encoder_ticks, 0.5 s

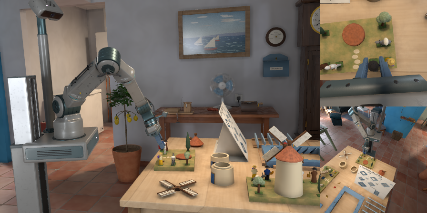R joints -135 -54 -121 129 -108 45 102, 531 7 909, 40 -7 -91, -18 -98 -1, 26. Torso joints 592. Base. Camera 479 -1531 1347, 3 99 -15, 100 -4 -4
510,1436,666,3517,816,2563,3210,26,592,0,0,2048

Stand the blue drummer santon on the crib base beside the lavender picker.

490,1373,631,3512,729,2580,3250,1,593,0,0,2048
